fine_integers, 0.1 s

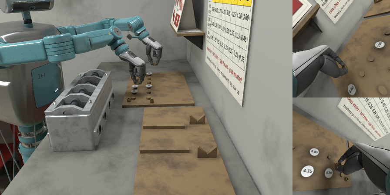R 595 33 77, 0 0 -100, 97 -24 0, 2, tips 15 35 124, 16 59 125, 7 45 64. L 618 277 98, 0 0 -100, -100 10 0, 3, tips 15 -33 124, 16 -57 125, 7 -45 63. Base. Camera 912 -989 430, -25 89 -38, 97 25 -4
59459,3294,7687,24742,19323,-33,193,1522,3523,12418,1637,5930,12513,672,4503,6357,61846,27693,9814,21113,-23226,51,271,1496,-3305,12438,1640,-5698,12533,675,-4455,6300,0,0,0

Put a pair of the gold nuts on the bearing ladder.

59467,3179,7689,24752,19330,-18,0,1641,4498,12152,1762,4996,12213,671,4503,6344,61852,27576,9843,21119,-23235,28,0,1612,-4288,12169,1764,-4627,12191,672,-4453,6284,117,-2040,160
